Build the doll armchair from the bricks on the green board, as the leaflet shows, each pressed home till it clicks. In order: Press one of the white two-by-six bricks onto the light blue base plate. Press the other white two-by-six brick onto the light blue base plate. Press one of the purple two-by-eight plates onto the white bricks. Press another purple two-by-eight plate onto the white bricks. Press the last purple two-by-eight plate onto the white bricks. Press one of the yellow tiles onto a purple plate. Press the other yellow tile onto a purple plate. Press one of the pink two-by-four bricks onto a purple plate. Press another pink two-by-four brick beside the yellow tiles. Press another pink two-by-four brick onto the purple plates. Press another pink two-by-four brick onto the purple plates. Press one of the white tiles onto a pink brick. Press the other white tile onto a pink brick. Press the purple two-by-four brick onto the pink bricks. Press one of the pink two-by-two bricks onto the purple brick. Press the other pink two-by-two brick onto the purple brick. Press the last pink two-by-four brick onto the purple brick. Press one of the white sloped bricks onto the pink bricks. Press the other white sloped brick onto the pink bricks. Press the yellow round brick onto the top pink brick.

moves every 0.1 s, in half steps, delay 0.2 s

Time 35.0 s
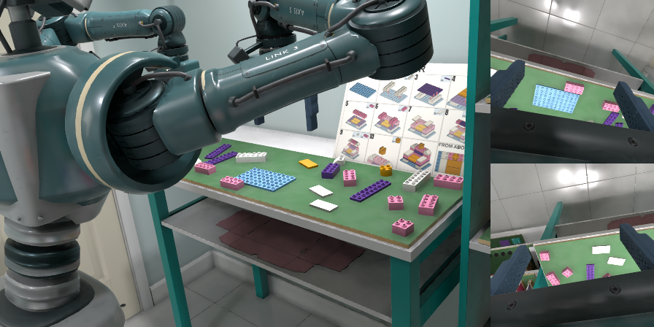C520 R511565465500600500425500566110e541523396 L458571522500600499426501567110e387516548

hold
B503501500
B510505499
B521511498
B531516496
B540520496
B547523495
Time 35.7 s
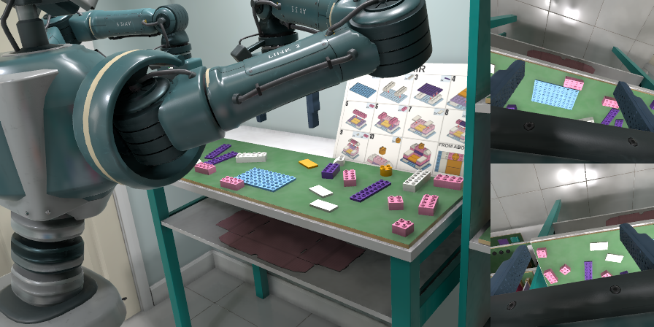C520 R513565470500600501425500566110e542523401 L460571528500600500426501567110e389516553

B553526494
B556528494
B558530494
B558529494
B557528494
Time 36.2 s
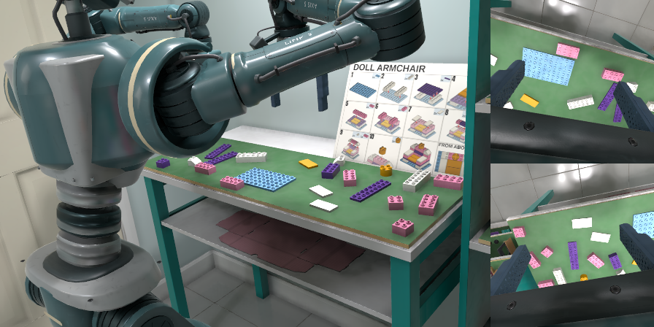C520 R522565498500600500427500568110e550523426 L471571557500600499427501569110e399516581

B553526494
B547523495
B539520496
B530516497
B522511497
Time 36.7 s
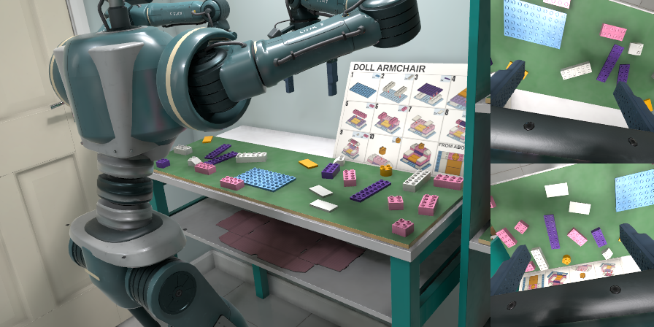C520 R533565527500600500428500569110e558522455 L482571587500600499429501570110e412516614

B512505498
hold
hold
hold
hold
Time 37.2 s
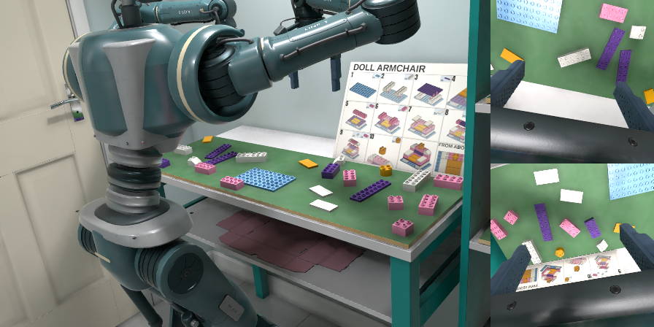C520 R536565535500600500429500570110e562523465 L486571595500600499429501571110e416516625

hold
hold
hold
R510508499500516500460 L501512504500486500460
R523518499500534500460 L503526508502468499460
R535530496498552501460 L506540511502450499460
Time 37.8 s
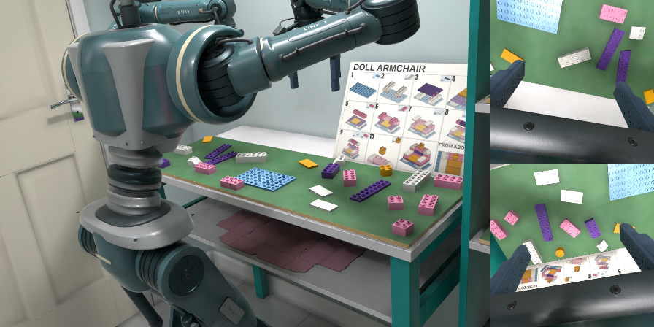C520 R535565534500600500429500570110e561523465 L485571594500600499429501571110e416516625

R545538495498566501460 L509550514500436500460
R551542495500574500460 L508558516500428500460
R553544494501578497460e499514479 L508562518500424500460e510514503
R553544494499580498468e500510481 L510564516500422500500e511514502
R553544494500580500500 L510564516499422498500e511520502
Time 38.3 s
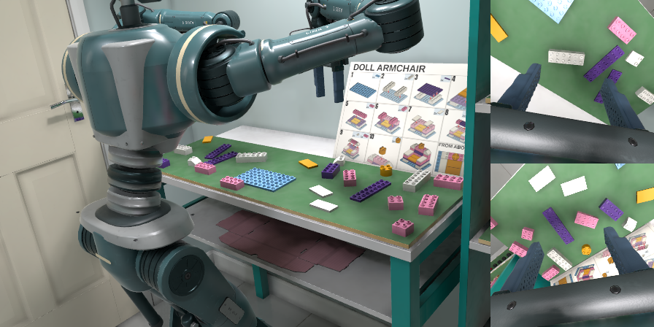C520 R545573534499600500472500596070e562527461 L487582598500600500404500529070e417519626

R553546494500580500500 L508566518501422497500
R553546494499580498500 L508564518502422499500
R553546494501580497500 L508564516500422500500
R553548494501580497500 L508566516499424498500
R553548494499580498500e501512497 L508568516501424497500e517528500
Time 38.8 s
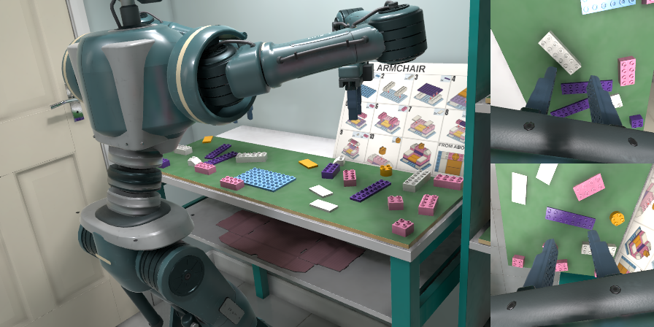C520 R560586533499600500546501589038e562531458 L489600602500600500410500457039e421525626

R553548494500580500500e501510502 L508566516502426499500e519526500
R553550494502580499500e502510506 L507560514500436500500e516524499
R553550494501580497500e503516508 L506552513500448500500
R553550494499580498500e503520509 L505540509502462499500
R553552494499578498500e503518516 L504530505501476497500
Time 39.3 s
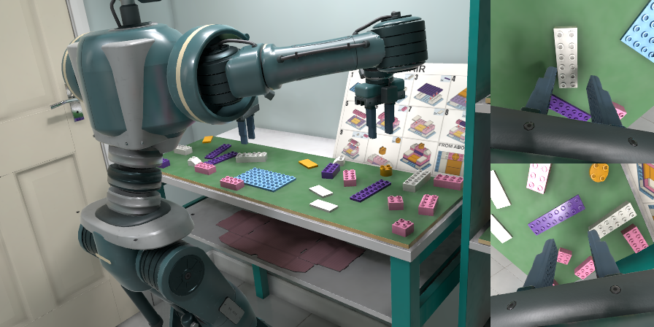C520 R574599531499600500594501533038e562535458 L492618607500600500457500410039e426533626

R553556494499578498500 L501518502499488498500
R549554496501576497500
R543552496501566497500
R534548495501552497500
R525542498500536500500
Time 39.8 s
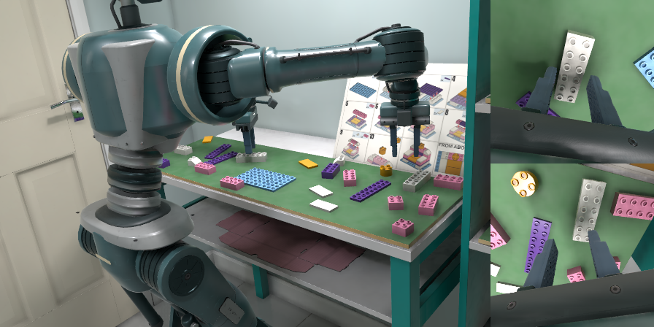C520 R589614530500600500592500460038e563540462 L492625608500600500477500403039e427536626

R516534499500522500500
R506518500499510498500
hold
hold
hold
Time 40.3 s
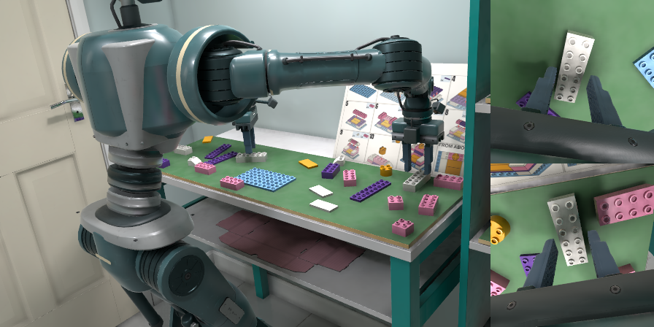C520 R595624530500600500575500434038e564545466 L492625608500600500477500403039e427536626

L501506502
L499512503
L499514503
L500512500
L502508499
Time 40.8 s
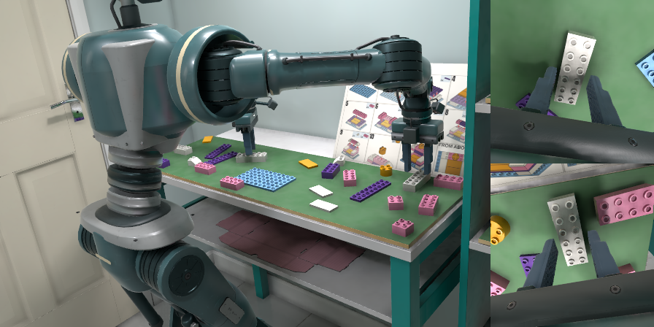C520 R595624530500600500575499434038e564545466 L492627608500600500477500403039e427537626

L500506500
L500504500
L500502500500500500461
hold
hold
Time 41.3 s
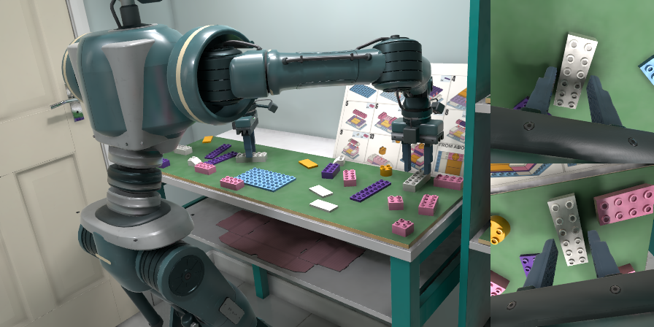C520 R595624530500600500575500434038e564545466 L492628608500600500477500403039e428538626

hold
hold
hold
L499498498500502500500
L500484494500510500500
L500468487500522500500
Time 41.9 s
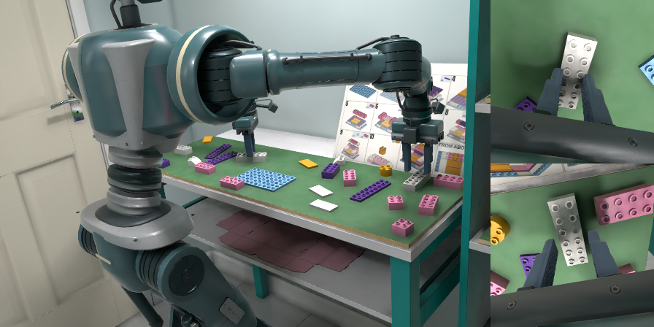C520 R595624530500600500575500434038e564545466 L492628608500600500477500403024e428538626

L500464475501542502500
L498472465501560502500
L498478458500572500500
L500482456500578500500
L499488454498578501500
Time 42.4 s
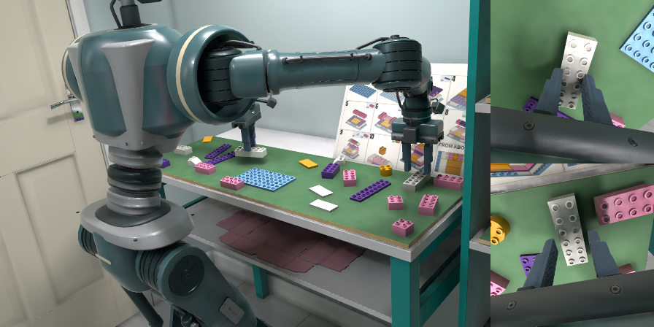C520 R595624530500600500575500434038e564545466 L492622603500600500448500414024e428535626

L499492454499578503500e517492494
L499494454501580502500e524488490
L499496454500580500500
L499498454498578501500
L500498456498578501500
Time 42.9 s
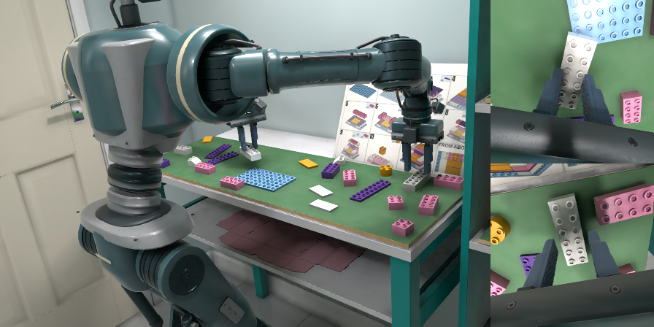C520 R595624530500600500575499434038e564545466 L492618591500600501404500472024e432532624

L500502456500578500500
L500504456500576500500
L499506460500566500500e527498486
L498508469500554500500
L499510479500540500500
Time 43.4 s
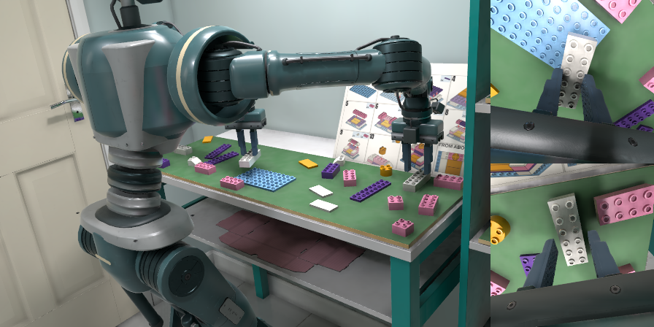C520 R595624530500600500575500434038e564545465 L492618578500600500410500544024e438533622

L499514485500526500500
L499510492500514500500
hold
hold
L498508501
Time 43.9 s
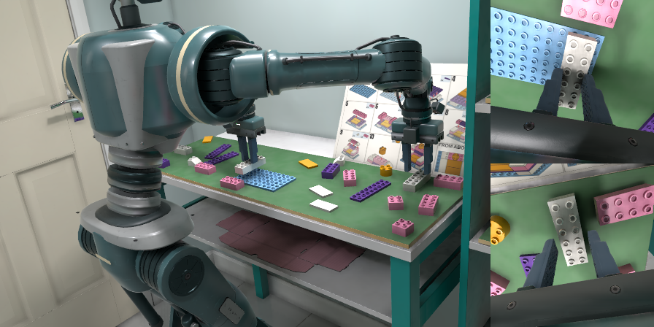C520 R595624530500600500575500434038e564545466 L491621573500600500430500571024e442534620

L498516501
L498516501
L500514500
L500512500
L500508500
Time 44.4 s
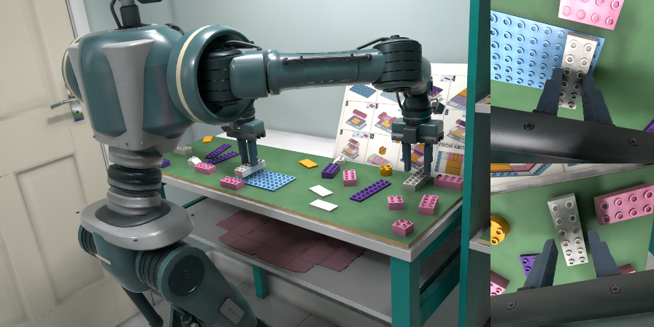C520 R595624530500600500575500434038e564545466 L491623573500600500430500571024e442535620

L500508500
L500510500
L500516500
L500528500
L500536500
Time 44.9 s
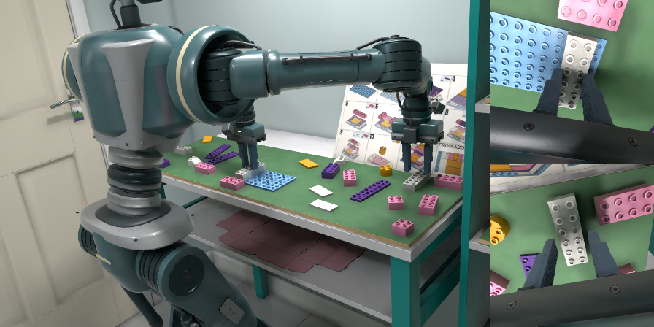C520 R595623530500600500575500434038e564545466 L491626573500600500430500571024e443537620

L498540501
L500538500
L500534500
L500518500
L500504500
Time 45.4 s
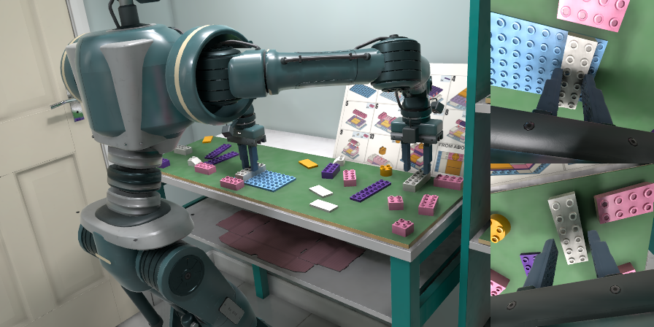C520 R594623529501600500575499434038e564545466 L491627573501600501430500571024e443538620

L500500500
hold
hold
hold
R499508503
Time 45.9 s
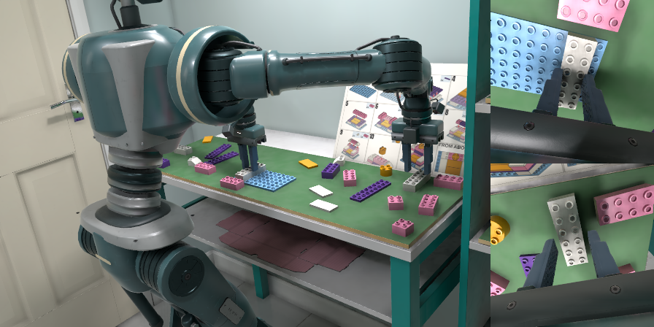C520 R595624530500600500575500434038e564545465 L491627573501600500430500571024e443538620

R499512503
R499514503500502500500
R498512501
R500510500
R500506500
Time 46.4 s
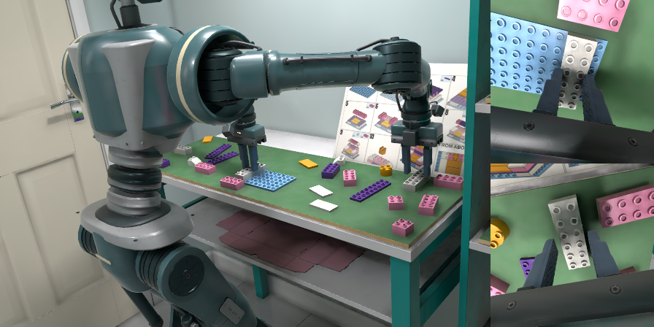C520 R594626530500600500575500433038e564546466 L491627573500600500430500571024e443538620

R500504500
R500502500500500500461 L500500500500500500510
L500500500500500500506
hold
hold
